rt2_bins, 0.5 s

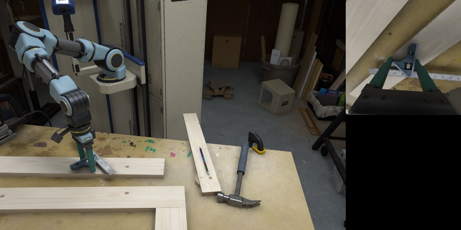R 613 -431 38, 0 0 -100, -99 -13 0, 61. Camera 1402 -609 672, -71 49 -50, 57 82 0

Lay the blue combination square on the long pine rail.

0 128 128 122 128 128 128 90
